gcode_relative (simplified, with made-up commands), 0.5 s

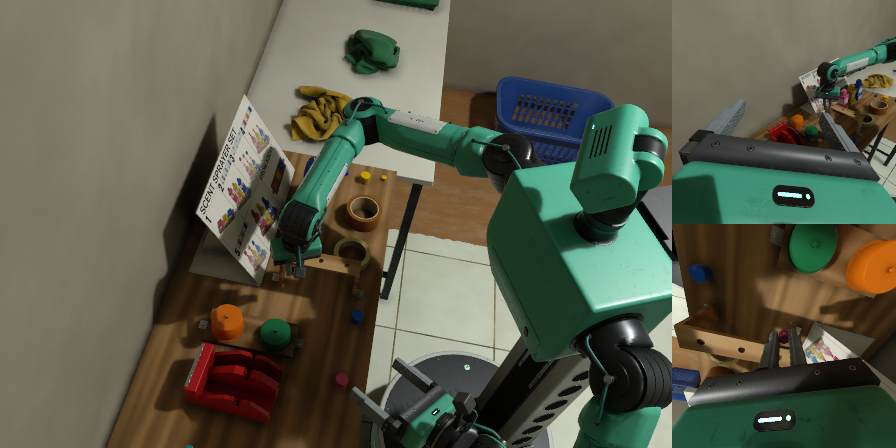R 534 -282 139, 0 -6 -100, 100 3 0, 14. L 497 153 444, 52 -85 -13, -82 -44 -38, 110. Camera 766 530 1426, -23 -57 -79, -96 25 9

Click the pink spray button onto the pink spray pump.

T1 G91 G1 X-27.9 Y-75.9 Z63.4 A0.0 B-0.8 C36.6 S0.0
T2 G91 G1 X-0.3 Y-0.3 Z0.2
